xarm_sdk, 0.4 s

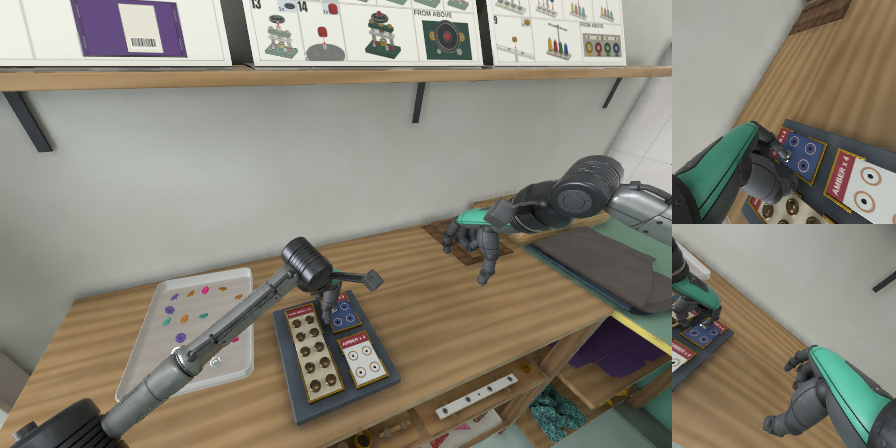R 490 -288 201, 0 -1 -100, 97 26 0, 49, tips 15 3 125, 15 91 125, 6 43 74, -10 40 66, -22 39 60. L 524 -43 50, -10 3 -99, -93 34 11, 16, tips 15 -25 124, 15 -69 125, 6 -43 74, -10 -40 66, -21 -39 60. Base. Head -6 26. Camera 144 -10 521, 83 -9 -54, -10 -99 1
right.set_servo_cartesian([490.1, -288.1, 200.6, -179.8, 0.4, 105.2])
right.set_gripper_position(436)
right.move_thumb(15.3, 2.9, 124.6)
right.move_index(14.9, 90.8, 125.1)
right.move_middle(6.3, 43.4, 73.9)
right.move_ring(-9.8, 40.0, 66.1)
right.move_little(-21.6, 38.7, 59.8)
left.set_servo_cartesian([523.8, -43.4, 50.3, 173.8, -0.2, -110.1])
left.set_gripper_position(140)
left.move_thumb(15.5, -25.2, 124.0)
left.move_index(15.3, -68.7, 125.2)
left.move_middle(6.3, -43.2, 73.9)
left.move_ring(-9.9, -39.9, 66.1)
left.move_little(-21.5, -38.9, 59.6)
base.move(0.0, 0.0, 0.0)
head.move(-6.0, 26.0)

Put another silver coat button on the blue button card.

right.set_servo_cartesian([490.7, -288.2, 200.6, -179.8, 0.4, 105.2])
right.set_gripper_position(439)
right.move_thumb(15.3, 2.7, 124.6)
right.move_index(14.9, 91.2, 125.0)
right.move_middle(6.3, 43.5, 73.3)
right.move_ring(-9.8, 40.4, 65.5)
right.move_little(-21.2, 39.2, 59.5)
left.set_servo_cartesian([518.1, 11.0, 66.8, 175.3, 0.0, -114.5])
left.set_gripper_position(127)
left.move_thumb(15.5, -26.2, 124.0)
left.move_index(15.3, -67.7, 125.2)
left.move_middle(6.3, -43.2, 71.8)
left.move_ring(-9.9, -40.9, 64.0)
left.move_little(-21.5, -38.9, 58.6)
